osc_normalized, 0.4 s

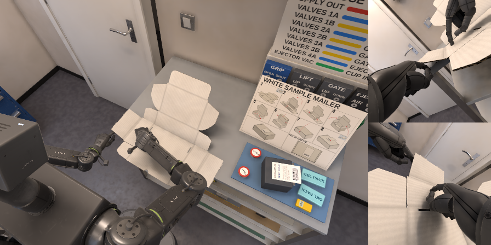R 469 117 821, 7 9 -99, 60 79 12, 0, tips 27 65 79, 23 95 101, 4 33 53, -8 32 49, -18 31 46. L 400 265 799, 49 11 -86, -84 -18 -51, 0, tips 28 -66 80, 24 -90 103, 4 -34 53, -9 -32 49, -19 -32 46. Base. Camera 104 -388 1838, 46 30 -84, 49 -87 -5

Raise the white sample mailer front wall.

[0.000, 0.000, 0.000, 0.000, 0.000, 0.000, 1.00, 0.000, 0.000, 0.000, 0.001, -0.019, 0.000, 0.000, 0.000, 0.000, 0.000, 0.000, 0.000, 0.000, 0.000, 0.000, 0.025, -0.043, 0.222, -0.012, 0.126, -0.401, 0.99, 0.000, 0.000, 0.000, 0.004, -0.006, 0.000, 0.000, 0.000, 0.000, 0.000, 0.000, 0.000, 0.000, 0.000, 0.000, 0.000, 0.000, 0.000]
